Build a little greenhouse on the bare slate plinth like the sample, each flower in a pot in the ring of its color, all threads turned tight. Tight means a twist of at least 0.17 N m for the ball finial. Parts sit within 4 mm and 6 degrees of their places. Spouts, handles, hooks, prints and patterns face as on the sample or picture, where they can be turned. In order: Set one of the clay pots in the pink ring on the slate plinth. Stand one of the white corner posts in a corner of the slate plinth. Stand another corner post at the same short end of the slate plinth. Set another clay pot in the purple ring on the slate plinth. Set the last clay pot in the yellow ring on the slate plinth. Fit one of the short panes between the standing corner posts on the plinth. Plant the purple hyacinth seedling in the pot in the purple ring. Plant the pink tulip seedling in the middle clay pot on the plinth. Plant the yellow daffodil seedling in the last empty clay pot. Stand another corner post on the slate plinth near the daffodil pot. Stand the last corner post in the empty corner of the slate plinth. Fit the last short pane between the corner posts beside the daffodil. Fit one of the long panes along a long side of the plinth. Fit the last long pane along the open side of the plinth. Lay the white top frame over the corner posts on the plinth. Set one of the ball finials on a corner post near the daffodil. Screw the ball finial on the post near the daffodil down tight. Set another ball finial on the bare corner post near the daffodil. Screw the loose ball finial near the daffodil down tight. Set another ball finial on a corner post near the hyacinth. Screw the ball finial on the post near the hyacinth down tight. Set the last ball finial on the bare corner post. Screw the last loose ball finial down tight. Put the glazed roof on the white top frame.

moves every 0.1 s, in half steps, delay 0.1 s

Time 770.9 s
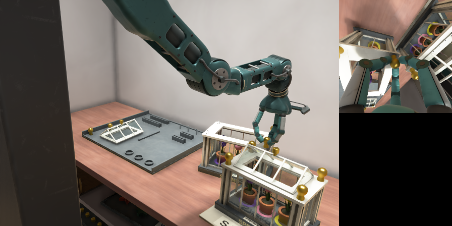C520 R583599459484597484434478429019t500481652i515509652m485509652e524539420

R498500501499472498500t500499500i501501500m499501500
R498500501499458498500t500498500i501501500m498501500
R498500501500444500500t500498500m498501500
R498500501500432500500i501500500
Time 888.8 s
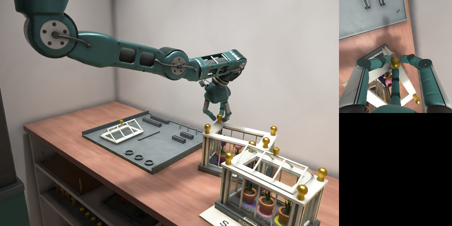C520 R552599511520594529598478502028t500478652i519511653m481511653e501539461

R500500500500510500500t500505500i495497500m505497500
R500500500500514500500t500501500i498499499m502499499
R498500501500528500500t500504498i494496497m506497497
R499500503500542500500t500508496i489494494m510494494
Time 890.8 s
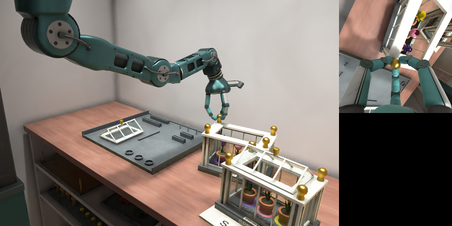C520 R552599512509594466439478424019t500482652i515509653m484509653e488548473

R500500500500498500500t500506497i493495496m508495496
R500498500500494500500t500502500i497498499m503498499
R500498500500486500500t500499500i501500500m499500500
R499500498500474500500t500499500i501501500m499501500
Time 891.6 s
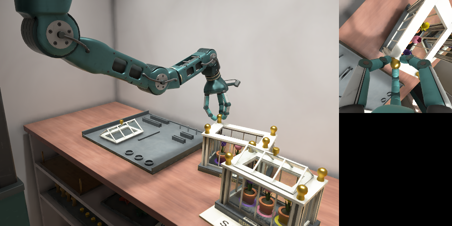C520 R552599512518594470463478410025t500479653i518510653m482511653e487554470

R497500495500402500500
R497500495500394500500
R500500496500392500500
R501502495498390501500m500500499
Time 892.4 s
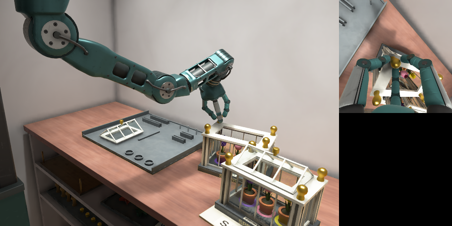C520 R552599511532594514585478453028t500477653i519511653m481511652e494555460

R502498499500428500500
R500500500500458500500
R500498500500484500500
hold
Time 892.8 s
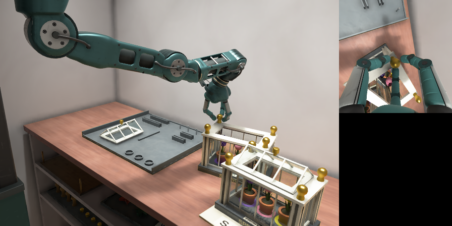C520 R552599511521593529598478501028t500477653i519511653m481511652e501539461

hold
R500502500500504500500t500502500i497498499m501499500
R500502500500506500500t500505500i495497499m504498500
R498500501500510500500t500505500
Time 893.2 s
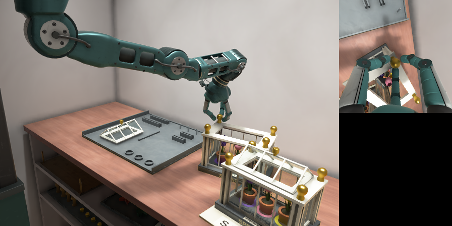C520 R552599511521594529598478501028t500478653i519511653m481511652e501539461

R498500501500516500500t500505500i499500500m504498500
R497500499500528500500t500500499m504498500
R498500501500540500500t500503498i495497498m503498498
R498500501500552500500t500507497i490494495m507496496
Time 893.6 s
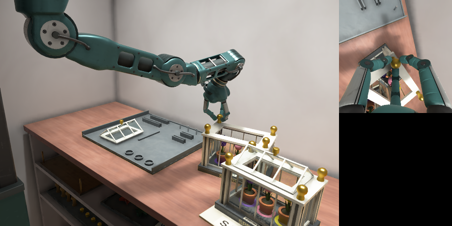C520 R552599511524594526597478489022t500481653i517510653m484509653e499545460

R499500503500562500500
R498500504500580500500
R498500504500598500500
R498500504500608500500i492495496
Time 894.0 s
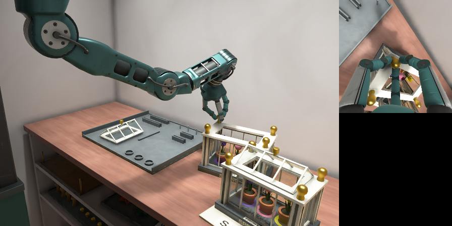C520 R552599511533594512583478448019t500482652i516509652m485509652e494556460

R499500503500608500500m506497497
R500500504500606500500t500507497i491494495m507496496
R501500502499608498500t500508497i489494495m508496496
R501500502499608498500t500509496i488493494m509495495
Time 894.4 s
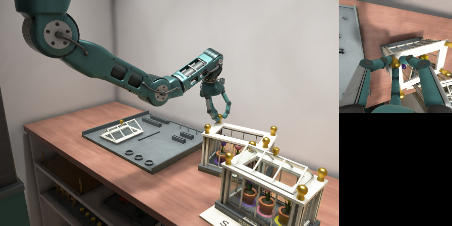C520 R552599512532594486523478405019t500482652i516509652m485509652e488560464

R502500503500606500500
R501500502500590500500i489493494
R502500499499570498500
R500498500499540498500
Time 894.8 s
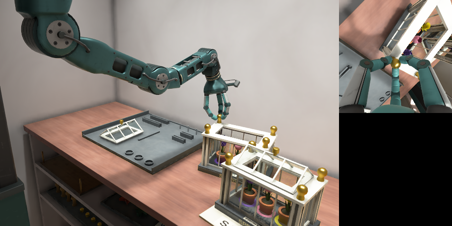C520 R552599512514594468454478414019t500482652i516509652m485509652e488552471

R499498498
Rt500507497i491494495m507497496
Rt500506497i492495496m506498497
R499500498500498500500t500504498i494496497m504498498
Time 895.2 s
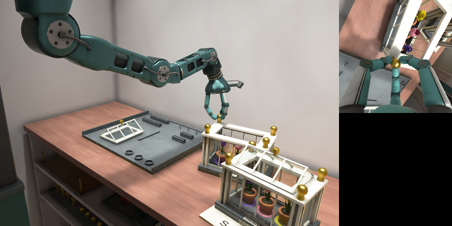C520 R552599512509594466439478424019t500482652i516509652m485509651e488548473

R499500498500494500500t500502499i498499499m502499499
R496498498500486500500t500499500i501500500m499500500
R496500498500474500500t500499500
R497500499500462500500t500499500i502501500m498501500
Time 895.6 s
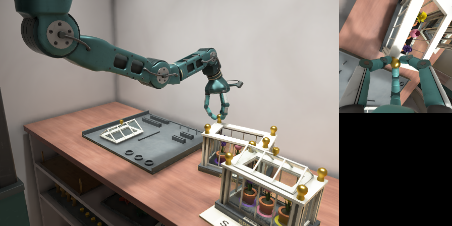C520 R552599512511594466443478421021t500481652i517510652m484509652e488550472

R498500497498450501500t500499500i502501500m498501500
R496500498498438501500
R497500495501418502500t500499499
R499500494501402502500
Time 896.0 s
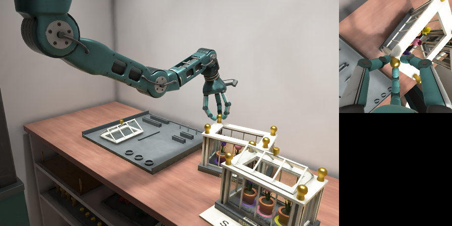C520 R552599512522593472474478406025t500479653i519511652m483510652e486556469

R499500494500394500500t500499500
R500500496500392500500
R501500495500390500500m499501501
R502498496500390500500
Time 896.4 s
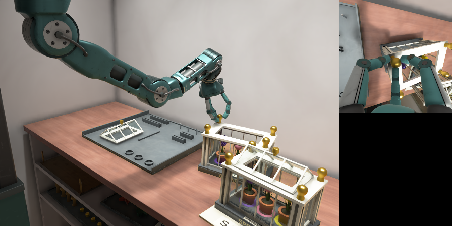C520 R551599511535593494544478413027t500478652i519511653m482510652e488561462

R504500495498390501500
R505498497499394503500
R503498498501408502500
R502498499500428500500
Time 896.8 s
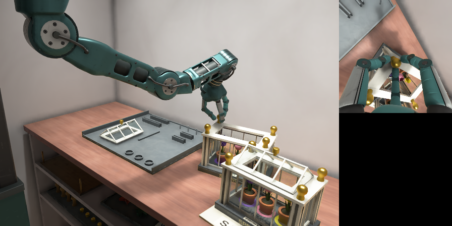C520 R552599511529594520593478470028t500478652i519511653m481511653e496552460

R500500500500460500500
hold
R499502498500498500500m499500500
R500500500
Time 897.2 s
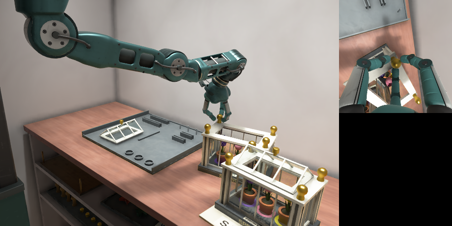C520 R552599511520594529598478502028t500478652i519511653m481511653e501540461

R500500500
Rt500503500i497498500m503498500
R500500500500502500500t500505500i495497500m505497500
R498500501500506500500t500505500
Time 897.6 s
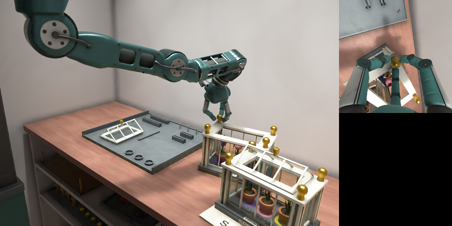C520 R552599511520594529598478502025t500479652i518511653m482510653e501540461

R498500501500510500500t500505500i500500499m505497500
R498502501500516500500t500501499i496498498m503498498
R498502501500528500500t500504498i492495496m507496496
R498500501500542500500t500505497i489494495m508495495
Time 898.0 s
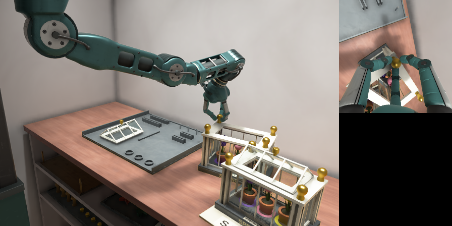C520 R552599511523594527597478493021t500482653i518510653m484509653e500544460

R497500502500552500500i490494496
R498500504500562500500
R498500504500580500500t500505498m508496496
R497500507500598500500
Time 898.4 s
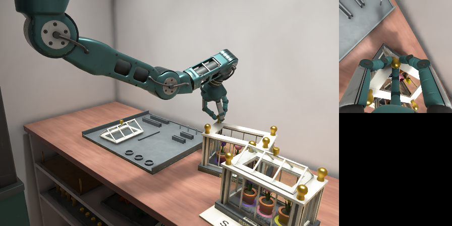C520 R552599511532594515587478455019t500483652i516509653m485509652e495554460

R499500505500608500500i491495496
R500500507500608500500
R501500506500608500500
R501500506500608500500
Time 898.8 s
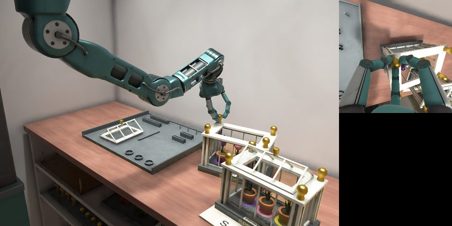C520 R552599512533594489532478408019t500483652i516510653m485509652e489560463

R503500505502606499500m508496496
R503500505502604499500t500506497i490494495m509495495
R505500504499590498500t500507497i489494495m510495495
R504500502499568498500t500506497i490494495m509495495
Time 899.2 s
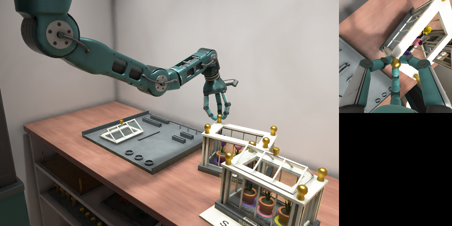C520 R552599512517594469460478411019t500483652i516509653m485509652e487554470

R501500502502538499500t500504498i491495496m508496496
R501500502502514499500m508496496
Rt500505498m509496496
R500500500500500500500m508496496
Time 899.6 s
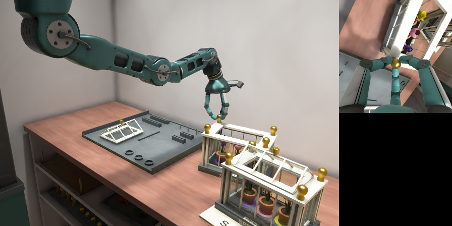C520 R552599512509593466440478423019t500483652i516509653m485509652e488547473

Rt500503499i493496497m506497497
R500500500500494500500t500501499i498499499m502499499
R498500501500486500500t500499500i501500500m499500500
R498500501500474500500t500499500i501501500m499501500
R499500498500462500500t500498500i501501500m498501500
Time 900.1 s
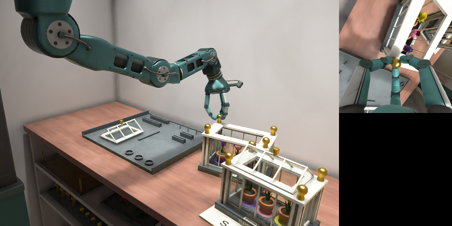C520 R552599512511594466443478421021t500482652i518510653m484509652e488548473

R498500497500450500500t500497500i501501500m498501500
R496502498498438501500t500498500
R497502495498418501500m499501500
R498500492501402502500t500499500m499501500
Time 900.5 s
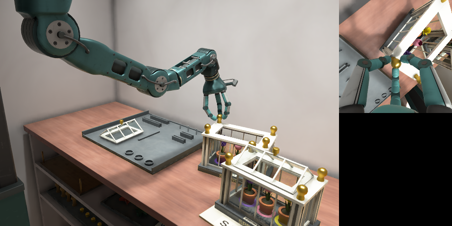C520 R552599512522593472474478406026t500479652i519511653m482510653e487556469

R498500492501392502500i500500499
R500500493500390500500
R501500495500392500500
R502500496498392501500
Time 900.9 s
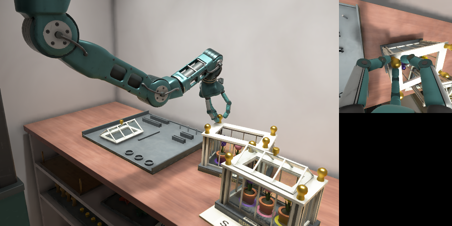C520 R552599512535593494544478413027t500478652i519511652m481511653e489561462

R502500496498392501500t500499501
R504500495500394500500
R503498498501408502500
R502498499500428500500
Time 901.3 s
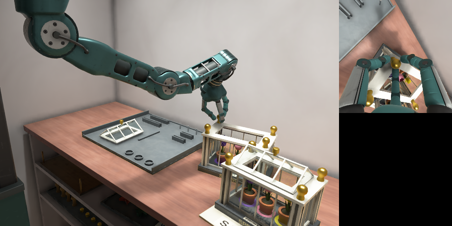C520 R552600511530593520592477469028t500477653i519511652m481511653e496552460

R500498500500458500500
hold
hold
hold
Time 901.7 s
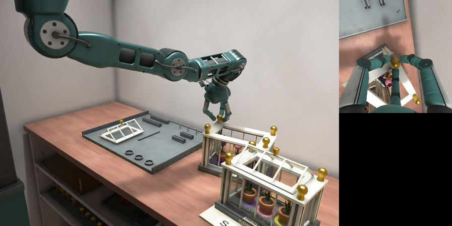C520 R552599511520593529598478502028t500477653i519511652m481511653e501539461

R500500500500504500500t500504500i498499500m503499500
R500500500500506500500t500506500i496498500m505497500
R500500500500510500500t500506500
R498500501500516500500i496498500m505497500
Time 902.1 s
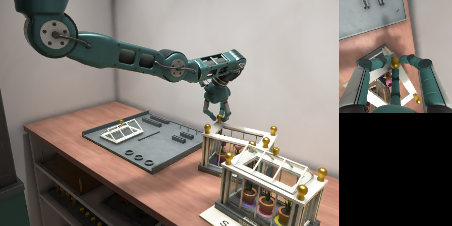C520 R552599511521593529598478500023t500480653i518510652m483510653e501541461

R498500501500528500500t500503498i498499499m503498498
R499500503500540500500t500506497i494497497m507496496
R499502503500552500500t500509496i490494495m511494494
R498500504500562500500t500510496i489494494m512493494
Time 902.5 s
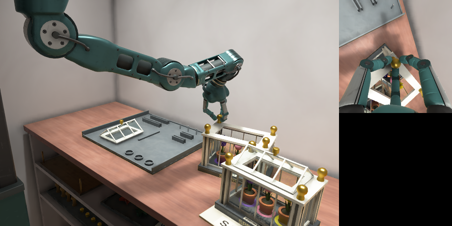C520 R552599511526594524596478481020t500482653i517510652m484509653e498548460

R498500504499580498500
R500500504500598500500m511494494
R500500504500608500500
R500500504500610500500
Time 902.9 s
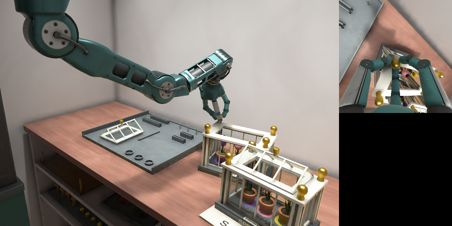C520 R552600512535594506571478434019t500483653i516509652m485509652e492558461

R502500503502608499500
R502500503502606499500
R504498502499606498500
R504500502499604498500
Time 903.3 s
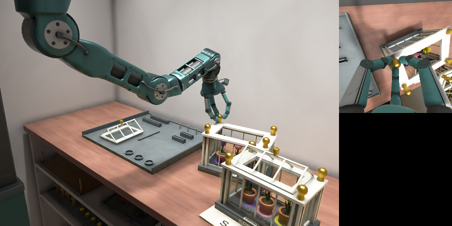C520 R552600512529594480504478403019t500483653i516509652m485509652e487559466

R503500501499590498500
R503498501502568499500
R502498499502538499500
hold
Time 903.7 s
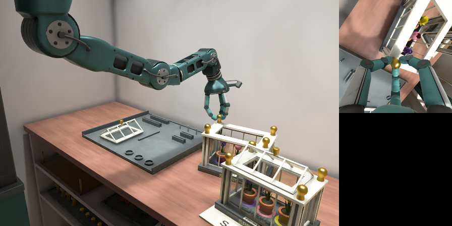C520 R552600512511593466444477420019t500483653i516509652m485509652e488548473

R499498498499502498500
hold
hold
hold
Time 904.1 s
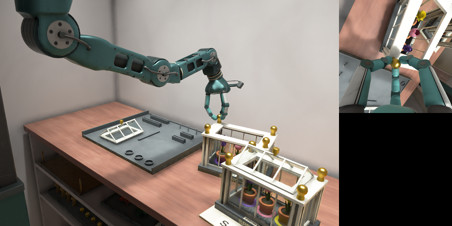C520 R552600512510593465439478424019t500483653i516509652m485509652e488548473

hold
R501498497500494500500t500505498i495497498m506497498
R499498498500486500500t500501500i499500500m501500500
R499498498500474500500t500499500i501500500m499500500
R498500497500464500500t500498500i501501500m499501500
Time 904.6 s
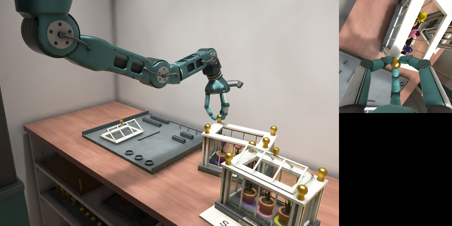C520 R552599512511593466443478421020t500482653i516509652m484509653e488549473

R498500497501450502500t500498499i502501499m498501499
R496502498501436502500t500498499i503502499m498501499
R495500496500418500500t500498500i502501500
R497500495500402500500t500499500i500500501
